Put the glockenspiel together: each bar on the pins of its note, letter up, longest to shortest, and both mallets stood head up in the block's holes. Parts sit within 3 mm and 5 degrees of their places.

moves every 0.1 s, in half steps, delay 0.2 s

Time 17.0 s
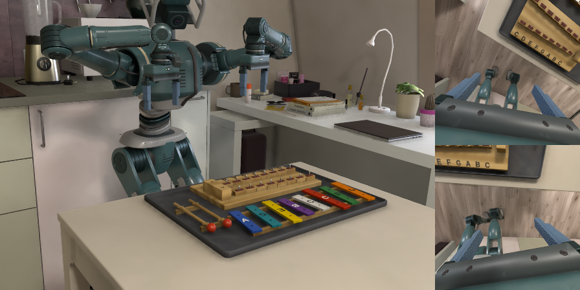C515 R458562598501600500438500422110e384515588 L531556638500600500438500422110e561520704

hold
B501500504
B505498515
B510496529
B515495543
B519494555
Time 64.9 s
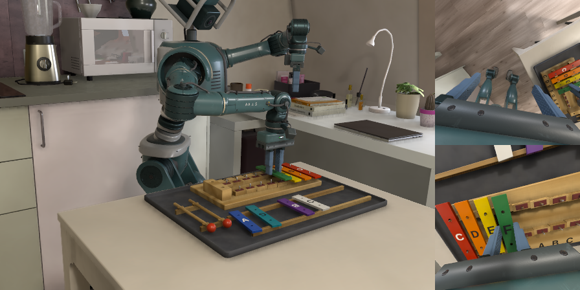C515 R545609580500600500418500443026e477550548 L572556670500600500486500401110e564520742

R500508500
hold
hold
R500504500500500502500
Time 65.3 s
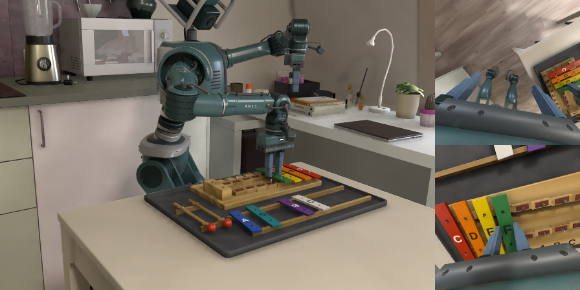C515 R545610580500600500418500443026e477550548 L572556670500600500486500401110e564520742

hold
hold
R500500500500500500500
hold
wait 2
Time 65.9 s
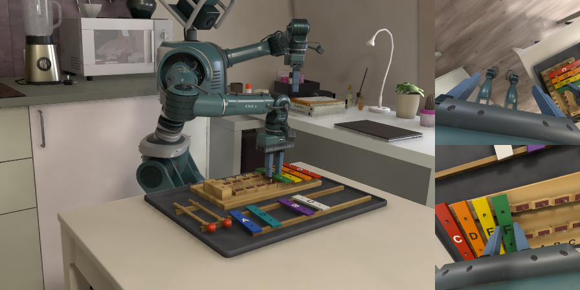C515 R545610580500600500418500443026e477551548 L572556670500600500486500401110e564520742

R500500500500500500510
R500500500500500500506
hold
hold
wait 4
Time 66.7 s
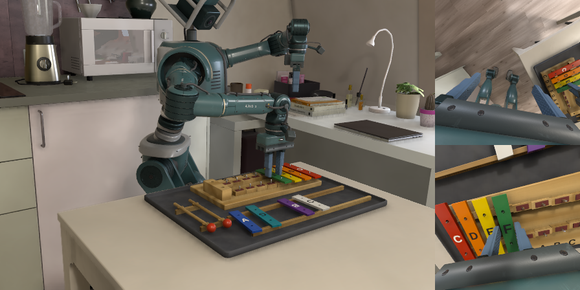C515 R545610580500600500418500443032e477551548 L572556670500600500486500401110e564520742

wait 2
R500486500
R499470496500500502507
R494460474
R489458448500502500500
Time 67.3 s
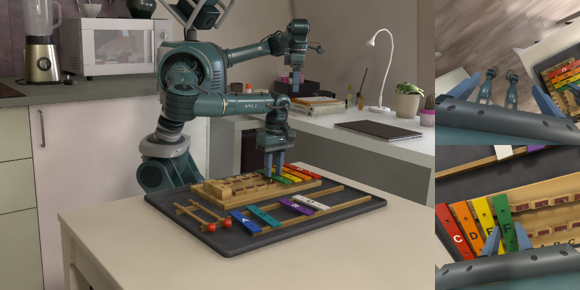C515 R545609580500600500418500443032e477550548 L572556670500600500486500401110e564520742

R484474424500506498500
R482490409500506500500
R478500399500506500500
R478504399500506500500
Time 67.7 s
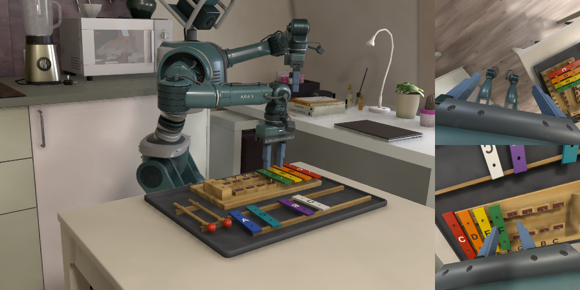C515 R543601570500600500416500445039e471545548 L572556670500600500486500401110e564520742

R479504398500506500500
R479504398500506500500
R481504398498508500500
R480504400498508500500
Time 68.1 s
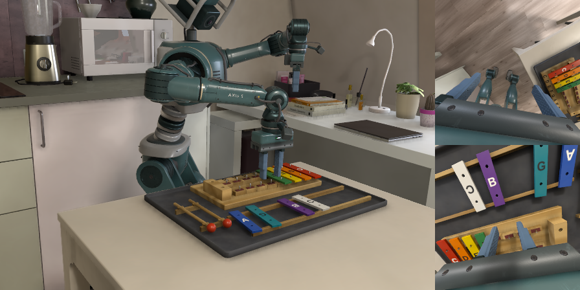C515 R538602548500600501414500449039e463538548 L572556670500600500486500401110e564520742

R481504406500506500500
R482508415500504500500
R488520435
R492530457498502500500
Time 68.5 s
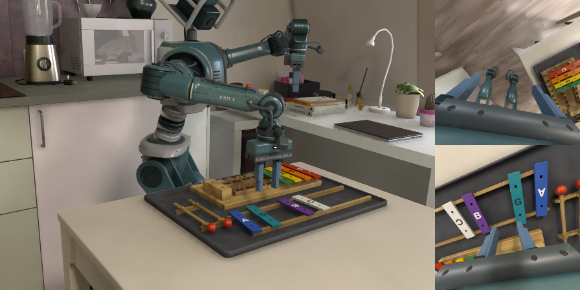C515 R533602527500600501412500453039e462537548 L572556670500600500486500401110e564520742

R495532478
R498528493
R500516500
hold
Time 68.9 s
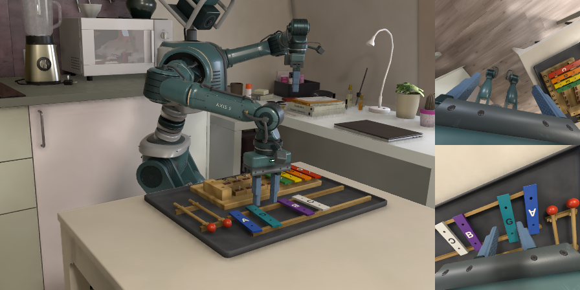C515 R531607517500600500411501455039e464539548 L572556670500600500486500401110e564520742

hold
hold
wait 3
R498512500
R495524497
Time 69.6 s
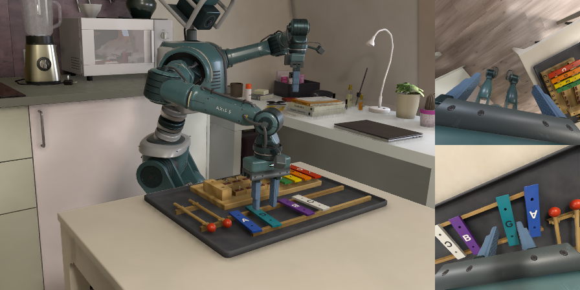C515 R531610517500600500411500455039e464539548 L572556670500600500486500401110e564520742

R497528497
R498524500500502500500
R500514502
R500504500500500500500
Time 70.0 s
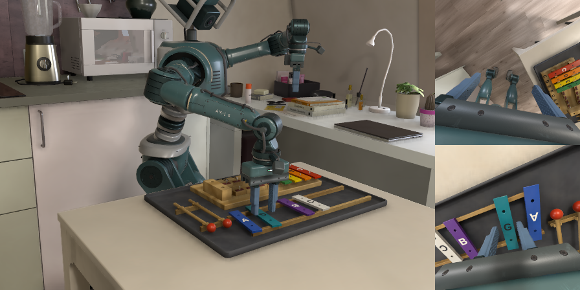C515 R531614516500600500411500455039e465540548 L572556670500600500486500401110e564520742

hold
R500500500500500500482
hold
hold
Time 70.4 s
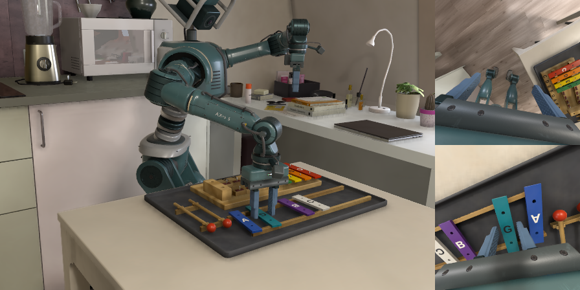C515 R530616516500600500411500455039e465540548 L572556670500600500486500401110e564520742

hold
hold
R500500500500500500492
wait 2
R500480500
R501460502
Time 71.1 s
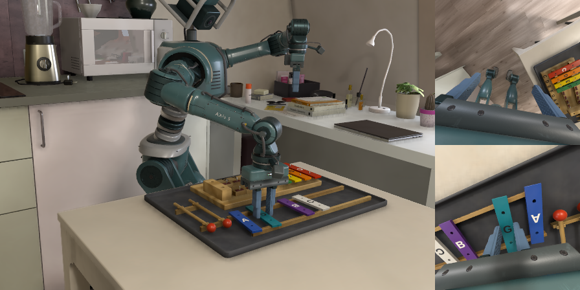C515 R530616516500600500411500455026e465540548 L572556670500600500486500401110e564520742

R503440521500498500500
R503436544500496500500
R508454574500494500500
R510480598500494502500
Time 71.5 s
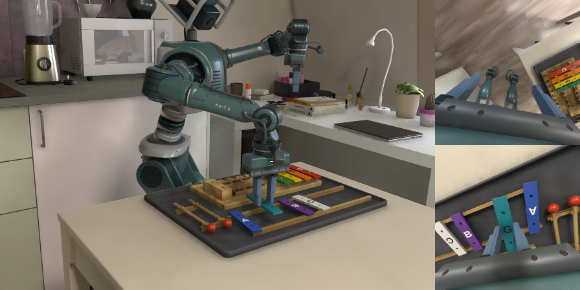C515 R531606520501600500411500454026e463538548 L572556670500600500486500401110e564520742

R511496610501492502500
R511500612502492500500
R511500612502492500500
R511500610502492500500
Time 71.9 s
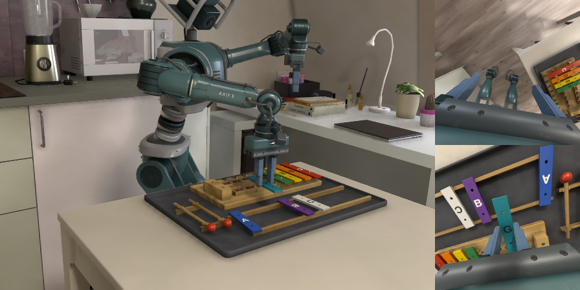C515 R533602540500600499414499450026e460534549 L572556670500600500486500401110e564520742

R511502604502494500500
R510504598500494500500
R509510585500494500500
R507516564
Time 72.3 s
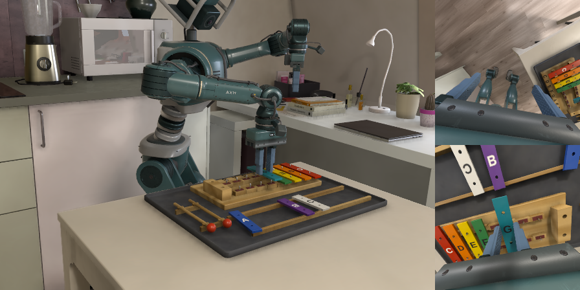C515 R536602563500600500416499446026e462536548 L572556670500600500486500401110e564520742

R503522536
R501524513
R501516502
R500506500
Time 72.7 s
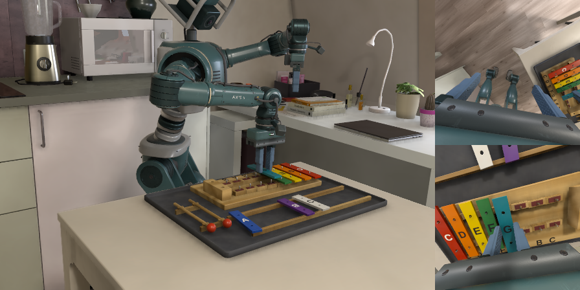C515 R537606575500600499417499444026e467542548 L572556670500600500486500401110e564520742

hold
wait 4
R500502500500498498500
R499504498
R498506500
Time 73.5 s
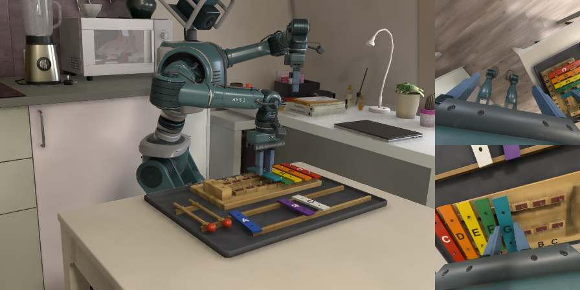C515 R537607575500600500417499444026e468543548 L572556670500600500486500401110e564520742

R500508500
R500512500
R500512500
R500508500
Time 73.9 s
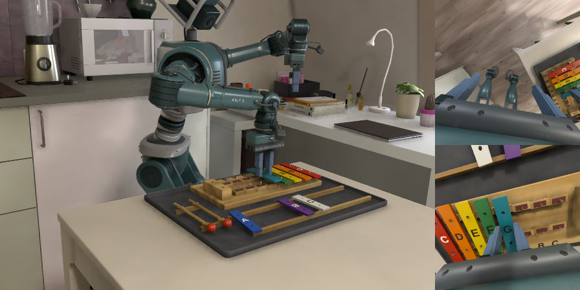C515 R537608575500600500418500443026e467542548 L572556670500600500486500401110e564520742

R500506500
hold
hold
hold
